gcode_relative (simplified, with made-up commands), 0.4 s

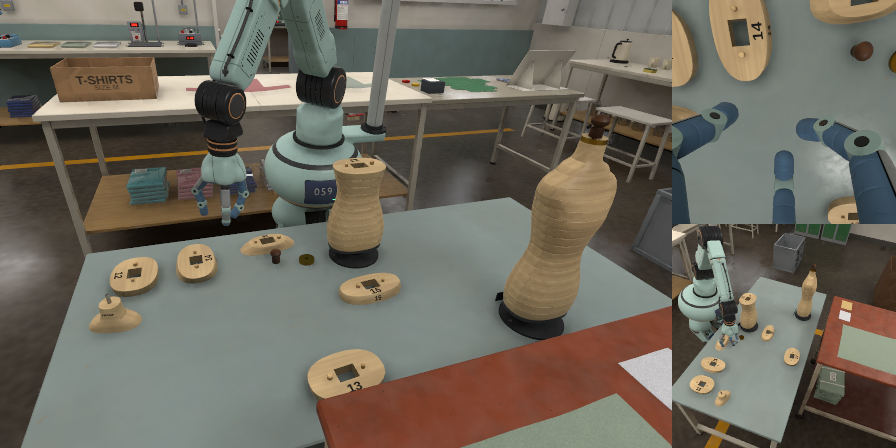R 328 -326 194, -4 -6 -100, 52 85 -7, 46, tips 0 -51 146, 18 10 147, -18 10 147. Base. Camera 1167 -352 635, -82 28 -49, 31 95 3

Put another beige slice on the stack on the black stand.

G91 G1 X-30.3 Y-76.0 Z-48.7 A0.8 B0.2 C15.6 S45.9
